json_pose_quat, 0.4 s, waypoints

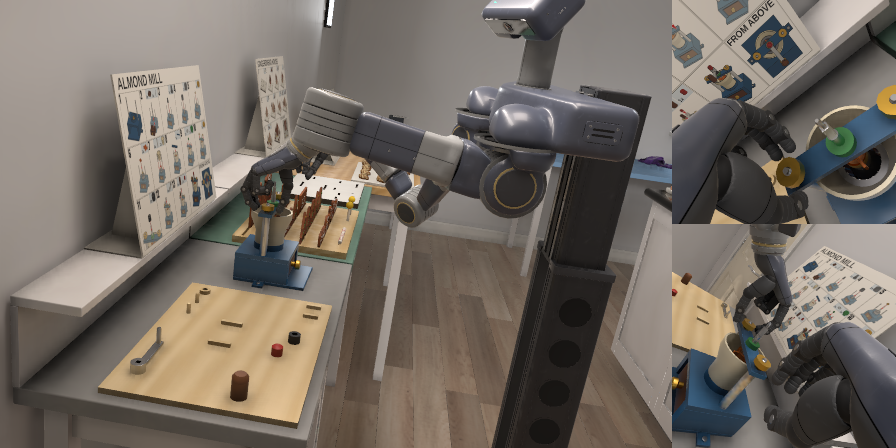R 471 -283 216, 22 48 -85, 31 79 53, 20, tips 15 30 124, 21 64 125, 4 64 125, -12 65 122, -28 67 109. L 516 -63 179, 0 0 -100, -100 3 0, 37, tips 15 -20 124, 24 -73 125, 6 -73 125, -10 -40 66, -22 -39 59. Base. Camera 272 1210 549, 7 -95 -29, -99 -11 13
{"right": {"position": [0.471, -0.283, 0.216], "rotation": [0.065, 0.181, 0.945, 0.266], "gripper": 0.020, "thumb": [0.015, 0.030, 0.124], "index": [0.021, 0.064, 0.125], "middle": [0.004, 0.064, 0.125], "ring": [-0.012, 0.065, 0.122], "little": [-0.028, 0.067, 0.109]}, "left": {"position": [0.516, -0.063, 0.179], "rotation": [0.000, -0.695, 0.719, 0.000], "gripper": 0.037, "thumb": [0.015, -0.020, 0.124], "index": [0.024, -0.073, 0.125], "middle": [0.006, -0.073, 0.125], "ring": [-0.010, -0.040, 0.066], "little": [-0.022, -0.039, 0.059]}, "base": [0.000, 0.000, 0.000]}

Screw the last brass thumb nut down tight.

{"right": {"position": [0.470, -0.283, 0.217], "thumb": [0.015, 0.029, 0.124], "middle": [0.004, 0.065, 0.125], "little": [-0.027, 0.068, 0.110]}, "left": {"position": [0.516, -0.062, 0.180], "rotation": [0.003, -0.792, 0.611, 0.003], "gripper": 0.036, "thumb": [0.015, -0.021, 0.124], "index": [0.024, -0.072, 0.125], "middle": [0.006, -0.072, 0.125], "ring": [-0.010, -0.041, 0.065], "little": [-0.021, -0.039, 0.059]}}
